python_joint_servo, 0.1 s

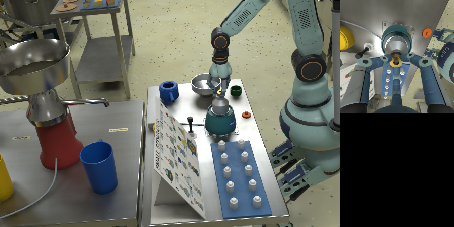R joints 6 -2 130 1 41 -166, 313 -32 187, 0 0 -100, -94 35 0, 22, tips 0 -21 145, 17 6 145, -16 6 145. Torso joints 183. Base. Camera 488 1333 1063, 3 -82 -58, -100 2 -9
arm.servo_j([0.097, -0.032, 2.265, 0.022, 0.721, -2.901])
arm.gripper.move(0.022)
arm.move_thumb(0.000, -0.021, 0.145)
arm.move_index(0.017, 0.006, 0.145)
arm.move_middle(-0.016, 0.006, 0.145)
torso.move(0.183)
base.move(0.000, 0.000, 0.000)

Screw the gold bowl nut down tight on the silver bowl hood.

arm.servo_j([0.098, -0.024, 2.259, 0.023, 0.720, -2.867])
arm.gripper.move(0.007)
arm.move_thumb(0.000, 0.002, 0.133)
arm.move_index(0.000, -0.007, 0.134)
arm.move_middle(-0.004, -0.009, 0.135)
